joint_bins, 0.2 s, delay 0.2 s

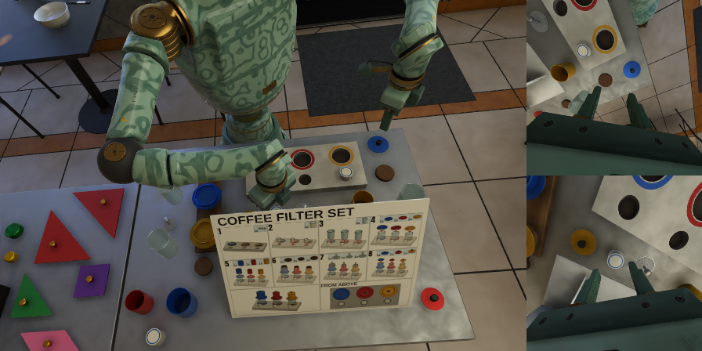R joints 78 55 -86 109 108 -100 84, 439 -268 81, -1 0 -100, -1 100 0, 51. L joints 96 16 -87 78 127 -114 111, 521 60 198, -1 0 -100, -19 98 0, 47. Torso joints 369. Base. Camera 730 -496 838, -43 30 -85, 69 72 -9

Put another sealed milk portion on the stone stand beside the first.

125 128 128 127 125 130 127 117 128 128 128 128 128 128 128 108 128 128 128 128
